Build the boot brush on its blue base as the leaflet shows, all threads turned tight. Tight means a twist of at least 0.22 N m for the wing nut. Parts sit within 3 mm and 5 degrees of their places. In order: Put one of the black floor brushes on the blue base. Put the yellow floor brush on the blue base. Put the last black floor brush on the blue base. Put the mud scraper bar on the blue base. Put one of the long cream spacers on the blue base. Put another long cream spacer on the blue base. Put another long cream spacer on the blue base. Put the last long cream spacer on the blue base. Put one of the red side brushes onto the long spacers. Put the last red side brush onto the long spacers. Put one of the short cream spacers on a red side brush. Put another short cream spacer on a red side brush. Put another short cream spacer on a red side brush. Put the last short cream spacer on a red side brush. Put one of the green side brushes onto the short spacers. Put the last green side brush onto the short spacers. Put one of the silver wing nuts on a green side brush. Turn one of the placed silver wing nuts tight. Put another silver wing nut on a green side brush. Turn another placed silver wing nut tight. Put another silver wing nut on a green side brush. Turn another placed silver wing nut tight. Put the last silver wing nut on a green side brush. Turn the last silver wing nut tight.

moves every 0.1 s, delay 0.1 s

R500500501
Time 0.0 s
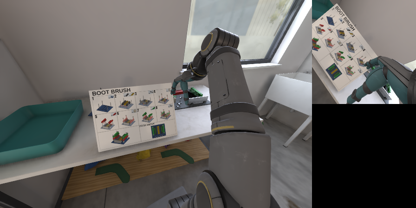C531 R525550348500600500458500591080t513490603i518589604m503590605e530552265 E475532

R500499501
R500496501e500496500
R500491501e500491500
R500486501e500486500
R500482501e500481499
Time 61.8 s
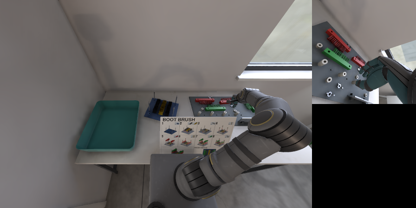C549 R638638366526596492528501596017t512525605i520554605m505555605e581564283 E500550

R536529491500484495500
R529544493500487496500
R522551495500490497500
R517548496500493498500
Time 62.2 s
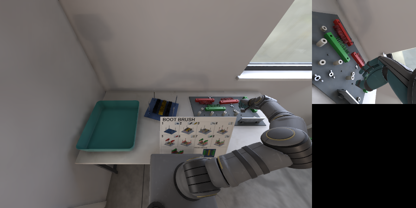C549 R653647363532595498506500600017t512525605i520554605m505555605e595577277 E500550

R509532498500496498500
R504515499
hold
hold
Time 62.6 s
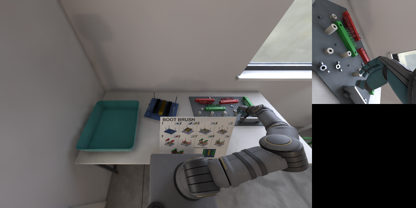C549 R657660361534594501500500600017t512525605i520554605m505555605e600587277 E500550

hold
hold
R499499501
R498499501
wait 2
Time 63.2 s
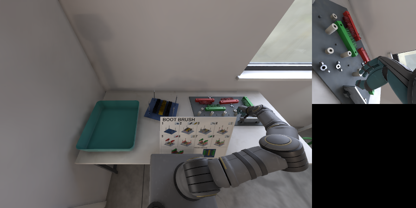C549 R657660361535594500500500600017t512525605i520554605m505555605e600587277 E500550

hold
hold
B500491500
B500476499
B500460498
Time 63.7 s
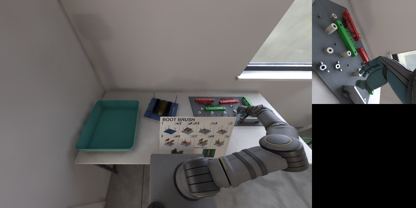C549 R658659361535594500500500600017t512525605i520554605m505555605e600587277 E500550

B499451498
B499450498
B500458498
B500471498
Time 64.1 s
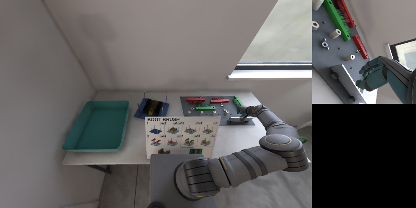C549 R657660362534594500500500600017t512525605i520554605m505555605e597587277 E500550

B500487499
hold
hold
hold
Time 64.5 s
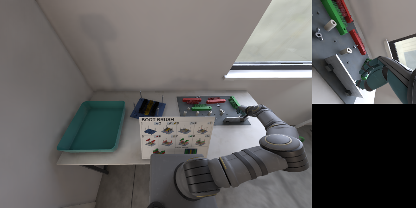C549 R657660362535594500500500600017t512525605i520554605m505555605e600586277 E500550

hold
hold
hold
R497509502
R496518503
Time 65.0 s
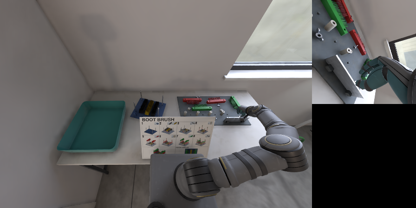C549 R657660362534594500500500600017t512525605i520554605m505555605e600587277 E500550

R496517503
hold
hold
hold
